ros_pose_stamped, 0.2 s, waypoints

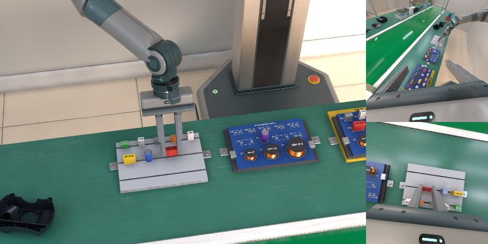R 568 -448 44, 35 0 -94, 0 -100 0, 30. L 547 189 312, 19 -79 -58, -86 -42 29, 128. Base. Camera 1511 -536 1306, -63 8 -77, 15 99 -2
right_pose: {position: {x: 0.5679, y: -0.4484, z: 0.0440}, orientation: {x: 0.984, y: -0.001, z: 0.176, w: 0.001}}
right_gripper: {position: 0.0298}
left_pose: {position: {x: 0.5471, y: 0.1895, z: 0.3121}, orientation: {x: 0.785, y: -0.415, z: 0.304, w: 0.345}}
left_gripper: {position: 0.1280}
base: {forward: 0.0000, left: 0.0000, turn_left: 0.000}

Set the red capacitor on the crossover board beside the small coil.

right_pose: {position: {x: 0.5668, y: -0.4393, z: 0.0777}, orientation: {x: 0.984, y: -0.001, z: 0.175, w: 0.001}}
right_gripper: {position: 0.0003}
left_pose: {position: {x: 0.5468, y: 0.1896, z: 0.3122}, orientation: {x: 0.785, y: -0.415, z: 0.305, w: 0.345}}
base: {forward: 0.0000, left: 0.0002, turn_left: 0.000}
